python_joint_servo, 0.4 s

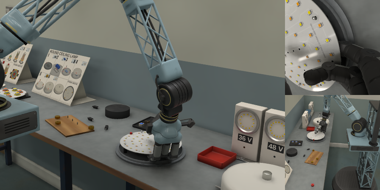R joints 29 43 -26 117 60 49 24, 488 -352 29, 23 33 -92, -53 -74 -40, 61, tips 0 -113 164, 30 -4 167, 0 -28 121, -30 -5 168. Torso joints 449. Camera -480 -1001 570, 77 58 -27, 61 -80 2
arm.servo_j([0.514, 0.759, -0.454, 2.044, 1.047, 0.848, 0.425])
arm.gripper.move(0.061)
arm.move_thumb(0.000, -0.113, 0.164)
arm.move_index(0.030, -0.004, 0.167)
arm.move_middle(0.000, -0.028, 0.121)
arm.move_ring(-0.030, -0.005, 0.168)
torso.move(0.449)

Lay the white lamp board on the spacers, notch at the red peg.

arm.servo_j([0.512, 0.766, -0.477, 2.039, 1.051, 0.866, 0.410])
arm.move_thumb(0.000, -0.112, 0.164)
arm.move_index(0.030, -0.008, 0.164)
arm.move_ring(-0.030, -0.007, 0.165)
